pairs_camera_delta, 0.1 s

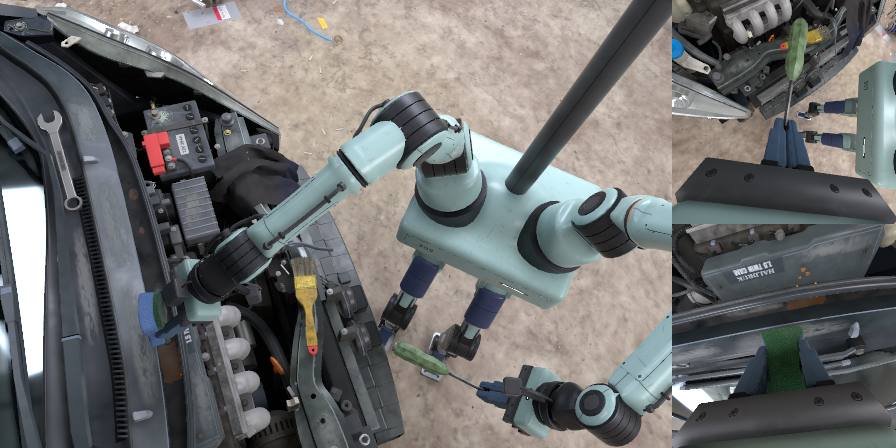R -285 156 970, -68 49 54, 30 86 -41, 42. L 256 284 985, -50 11 86, 46 -81 37, 5. Camera 1982, 9 -45 -89

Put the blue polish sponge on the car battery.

R: position x=+0 y=-20 z=+13 rotation rx=+3.0 ry=+0.2 rz=-2.4 grip=-2 | L: position x=+0 y=+0 z=+0 rotation rx=+0.1 ry=-0.2 rz=+0.1 grip=-5
